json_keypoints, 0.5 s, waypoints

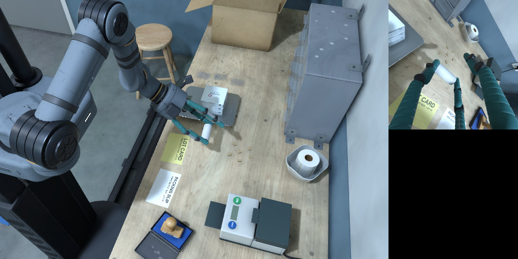R 486 257 118, 78 4 -62, 62 3 78, 74. Camera 604 -376 928, -17 60 -78, 96 26 0
{"arm": {"points": [392.0, 252.2, 192.2, 456.9, 256.0, 80.9, 515.1, 258.6, 154.7]}}

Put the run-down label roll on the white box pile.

{"arm": {"points": [370.4, 362.9, 216.0, 435.4, 371.3, 105.2, 492.6, 378.2, 178.6]}}
